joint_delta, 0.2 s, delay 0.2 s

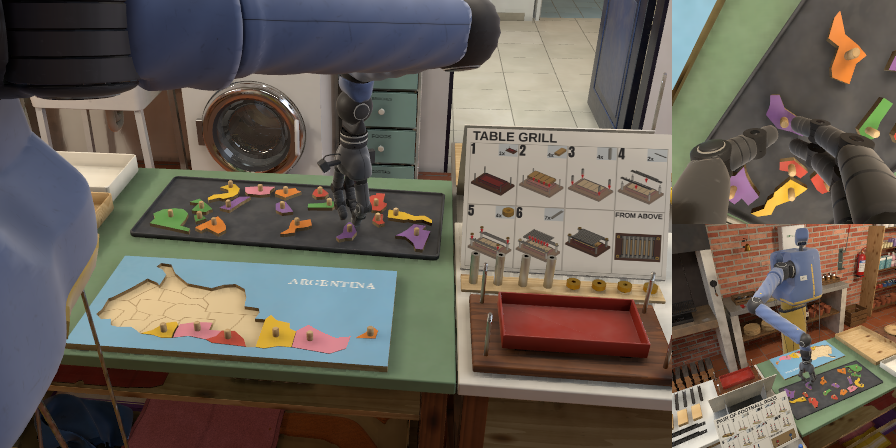R joints 76 53 -99 80 -66 -5 89, 799 -496 860, 3 2 -100, 89 46 4, 14, tips 0 -19 176, 15 18 178, -15 18 178. Torso joints 875. Base. Camera -636 -547 1670, 86 5 -50, 5 -100 -2

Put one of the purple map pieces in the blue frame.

R485491500482516496491499t500500500i500500500m500500501 B500500500
